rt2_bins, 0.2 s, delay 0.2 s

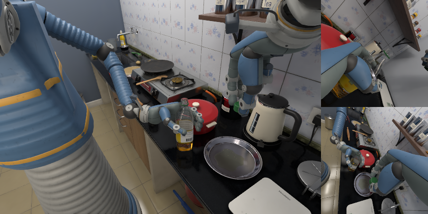R 548 -530 394, -1 -2 -100, 56 83 -2, 25, tips 26 46 198, 42 96 199, 11 99 199, -19 69 90. L 547 -315 161, 13 -99 -11, -99 -13 0, 75, tips 26 -24 198, 37 -125 199, 7 -126 199, -22 -126 194. Camera 163 -796 672, 38 74 -55, 87 -49 -7

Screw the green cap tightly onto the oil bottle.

0 129 159 121 128 127 135 237 128 128 128 128 128 128 128 128 128 128 128 128 128 128 128 128 128 128 151 128 126 128 128 131 128 128 131 128 128 131 128
